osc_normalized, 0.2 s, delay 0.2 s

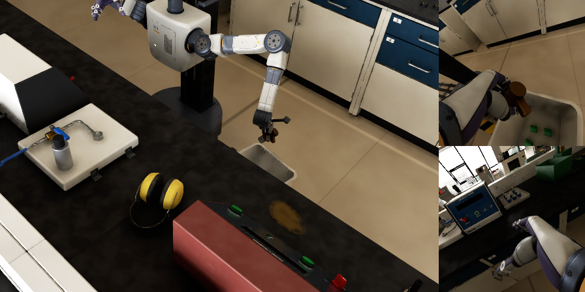R 368 -75 961, 51 69 -52, 79 -61 -3, 96, tips 15 -12 123, 21 106 124, 4 106 125, -13 107 122, -28 104 102. L 40 610 493, -11 14 -98, 83 56 -1, 33, tips 11 -21 124, 22 -68 125, 4 -71 126, -14 -67 122, -28 -88 110. Camera 1430 1414 1939, -56 -44 -70, -66 75 6

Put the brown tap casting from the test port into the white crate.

[-0.004, -0.003, -0.108, 0.000, 0.000, 0.000, -1.00, 0.000, 0.000, 0.000, 0.000, 0.000, 0.000, 0.000, 0.000, 0.000, 0.000, 0.000, 0.000, 0.000, 0.000, 0.000, 0.000, 0.001, -0.108, 0.000, 0.000, 0.000, 0.63, 0.000, 0.000, 0.000, 0.000, 0.000, 0.000, 0.000, 0.000, 0.000, 0.000, 0.000, 0.000, 0.000, 0.000, 0.000]
